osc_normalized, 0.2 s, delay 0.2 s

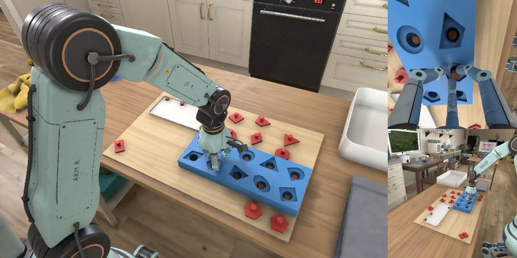R 372 -110 862, 4 -2 -100, -80 60 -5, 20, tips 0 -18 146, 15 8 146, -15 8 146. Base. Camera -78 -353 1526, 57 40 -71, 50 -86 -8

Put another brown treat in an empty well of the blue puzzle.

[0.000, 0.000, 0.000, 0.000, 0.000, 0.000, 0.72, 0.000, -0.006, 0.000, 0.002, 0.006, 0.006, -0.005, 0.007, 0.004, 0.000, 0.000, 0.000]
